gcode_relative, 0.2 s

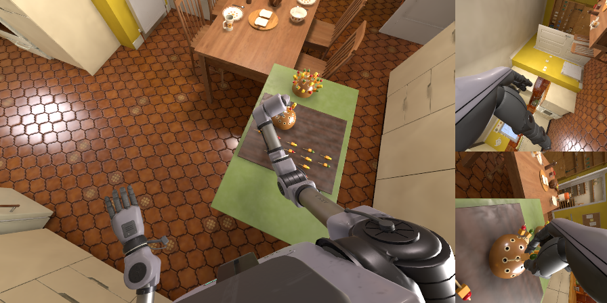R 527 -445 143, -28 -45 -85, 91 -41 -8, 1, tips 13 35 124, 21 57 125, 5 45 63, -12 42 56, -28 40 51. L 331 315 261, 68 42 -61, -73 29 -62, 96, tips 15 12 123, 26 -105 124, 5 -106 125, -16 -106 122, -40 -102 103. Base. Camera 209 -18 840, 29 -11 -95, -35 -94 0

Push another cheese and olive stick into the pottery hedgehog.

T1 G91 G1 X24.8 Y-18.5 Z-1.6 A-6.1 B3.4 C3.7 S0.4
T1 M100 (thumb) 1.0 0.0 -0.2
T1 M100 (ring) -0.2 1.3 -0.7
